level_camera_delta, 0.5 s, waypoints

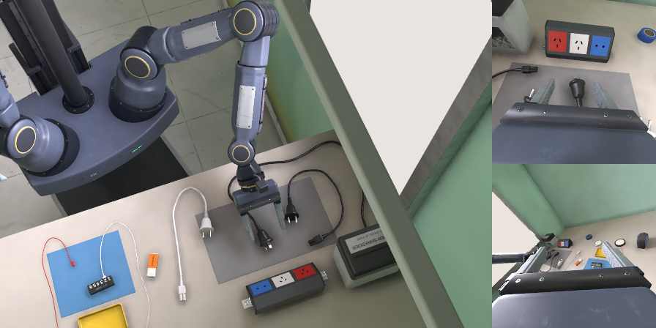R -581 1262 486, 85 15 -51, -52 41 -75, 110. L 32 1533 508, 27 63 -73, -94 0 -35, 75. Base. Camera 1588, -1 91 41, 100 1 0

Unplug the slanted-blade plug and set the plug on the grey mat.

R499500500500500500500 L493427518500500500500 B500500500
